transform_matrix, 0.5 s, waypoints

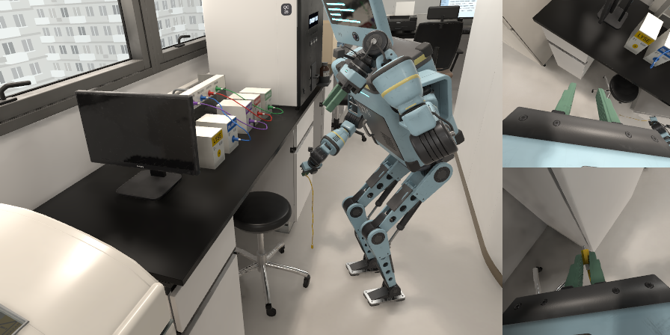R 264 -418 509, 18 -59 -79, -97 -26 -2, 13. L 441 357 1166, 60 -11 -79, -17 -98 1, 38. Base. Camera 835 1353 1504, -13 -88 -45, -98 17 -6
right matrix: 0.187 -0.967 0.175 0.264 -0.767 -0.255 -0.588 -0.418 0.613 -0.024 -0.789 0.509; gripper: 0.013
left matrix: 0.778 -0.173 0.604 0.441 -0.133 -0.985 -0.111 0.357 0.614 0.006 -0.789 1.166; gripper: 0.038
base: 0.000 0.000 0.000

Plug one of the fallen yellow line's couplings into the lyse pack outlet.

right matrix: 0.224 -0.953 0.202 0.199 -0.757 -0.301 -0.580 -0.418 0.614 -0.023 -0.789 0.563; gripper: 0.000
left matrix: 0.778 -0.173 0.604 0.441 -0.133 -0.985 -0.111 0.357 0.614 0.006 -0.790 1.166
